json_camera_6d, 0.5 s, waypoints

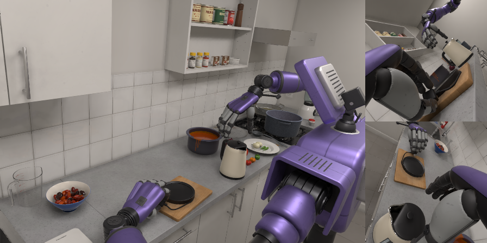R 330 64 1702, -10 94 34, -87 9 -49, 166, tips 26 -14 217, 37 177 219, 7 178 220, -22 179 213, -48 176 183. L -103 379 1343, 16 33 93, -47 86 -22, 30, tips 26 -54 217, 37 -110 219, 7 -111 219, -22 -105 213, -48 -109 191. Camera 875, 10 -94 -34
{"right": {"position": [0.330, 0.064, 1.702], "rotation": [0.486, 0.340, -0.805, -0.869, 0.085, -0.488], "gripper": 0.166, "thumb": [0.026, -0.014, 0.217], "index": [0.037, 0.177, 0.219], "middle": [0.007, 0.178, 0.220], "ring": [-0.022, 0.179, 0.213], "little": [-0.048, 0.176, 0.183]}, "left": {"position": [-0.103, 0.379, 1.343], "rotation": [0.868, 0.399, -0.295, -0.468, 0.856, -0.220], "gripper": 0.030, "thumb": [0.026, -0.054, 0.217], "index": [0.037, -0.110, 0.219], "middle": [0.007, -0.111, 0.219], "ring": [-0.022, -0.105, 0.213], "little": [-0.048, -0.109, 0.191]}}

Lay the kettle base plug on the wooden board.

{"right": {"position": [0.330, 0.064, 1.702], "rotation": [0.486, 0.340, -0.805, -0.869, 0.085, -0.488], "gripper": 0.165, "thumb": [0.026, -0.014, 0.217], "index": [0.037, 0.178, 0.219], "middle": [0.007, 0.178, 0.220], "ring": [-0.022, 0.179, 0.213], "little": [-0.049, 0.177, 0.182]}, "left": {"position": [-0.102, 0.374, 1.343], "rotation": [0.864, 0.404, -0.302, -0.486, 0.826, -0.286], "gripper": 0.016, "thumb": [0.027, -0.069, 0.213], "index": [0.037, -0.099, 0.216], "middle": [0.007, -0.107, 0.218], "ring": [-0.022, -0.105, 0.213], "little": [-0.048, -0.108, 0.191]}}
